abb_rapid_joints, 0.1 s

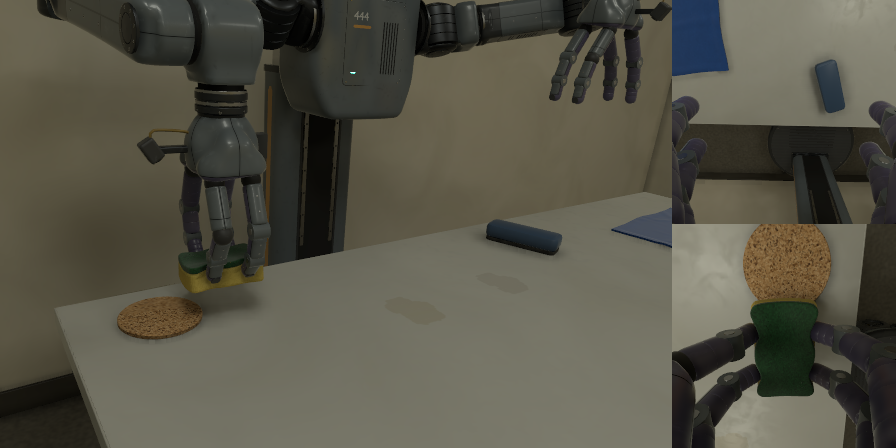R joints 49 94 -57 98 -88 82 8, 497 -514 73, 0 0 -100, -100 5 0, 42, tips 22 -30 176, 22 32 177, -22 32 177, -22 -32 177. L joints 109 59 -92 103 -77 102 -45, 534 197 281, 0 0 -100, 0 -100 0, 151, tips 22 88 176, 22 -88 176, -22 -88 176, -22 88 176. Torso joints 526. Camera 1080 -764 333, -77 56 -32, 57 82 6
T_ROB_R: MoveAbsJ [49.2,94.1,-57.3,98.4,-88.3,81.8,7.7], vmax, fine, tool0;
T_ROB_R: g_MoveTo 42.5;
T_ROB_R: Set_thumb [22.0,-30.0,176.4];
T_ROB_R: Set_index [22.1,31.7,176.9];
T_ROB_R: Set_middle [-22.1,32.2,176.6];
T_ROB_R: Set_ring [-22.1,-31.8,176.6];
T_ROB_L: MoveAbsJ [109.1,58.6,-92.0,102.8,-76.9,101.6,-44.7], vmax, fine, tool0;
T_ROB_L: g_MoveTo 151.3;
T_ROB_L: Set_thumb [22.1,87.6,175.9];
T_ROB_L: Set_index [22.1,-87.6,175.9];
T_ROB_L: Set_middle [-22.1,-87.6,175.9];
T_ROB_L: Set_ring [-22.1,87.7,175.9];
Set_torso [525.9];

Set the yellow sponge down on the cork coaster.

T_ROB_R: MoveAbsJ [48.0,96.1,-57.9,94.0,-86.5,80.1,1.5], vmax, fine, tool0;
T_ROB_R: g_MoveTo 27.4;
T_ROB_R: Set_thumb [22.0,-25.2,175.4];
T_ROB_R: Set_index [22.1,25.9,175.8];
T_ROB_R: Set_middle [-22.1,27.4,175.5];
T_ROB_R: Set_ring [-22.1,-27.2,175.6];
